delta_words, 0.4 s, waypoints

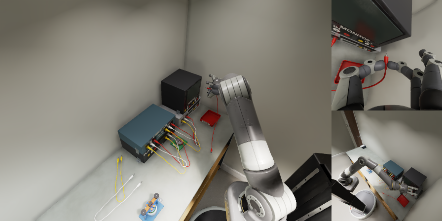R 330 715 1050, -21 60 77, 37 -68 63, 4, tips 0 -16 158, 30 94 176, 0 11 161, -30 94 176. Base. Camera 1017, 0 67 75, 100 1 0

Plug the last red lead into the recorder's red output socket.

R right 2 down 137 away 45 tipaway 5 cw 5 tipleft 3 close 4t500522483i500501500m500466472r500500500 B500500500
